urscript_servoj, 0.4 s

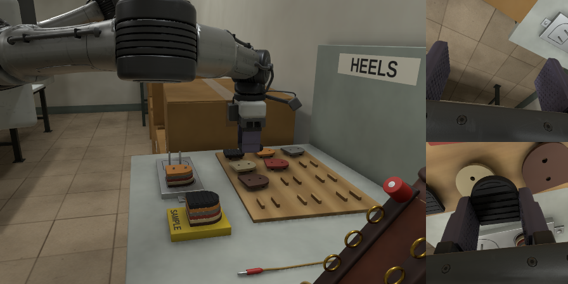R joints 102 65 -109 103 93 -81 62, 500 -394 864, 0 0 -100, -42 -91 0, 45. L joints 113 11 -86 93 113 -97 84, 447 -41 1083, 0 0 -100, 0 -100 0, 94. Torso joints 201. Base. Camera 63 -974 1091, 49 82 -30, 86 -51 0
servoj([1.7752, 1.1347, -1.8993, 1.7964, 1.6185, -1.4129, 1.0739]) # right
rq_move(134) # right
servoj([1.9686, 0.1948, -1.5033, 1.6192, 1.9713, -1.6888, 1.4622]) # left
rq_move(0) # left
set_torso([0.201])
set_base([0.000, 0.000, 0.0000])

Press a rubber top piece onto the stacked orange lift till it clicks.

servoj([1.8395, 1.3295, -1.9465, 2.1683, 1.5565, -1.4427, 1.1921]) # right
rq_move(159) # right
servoj([1.9700, 0.1943, -1.5027, 1.6179, 1.9721, -1.6905, 1.4618]) # left
set_torso([0.200])
set_base([0.000, 0.000, -0.0002])
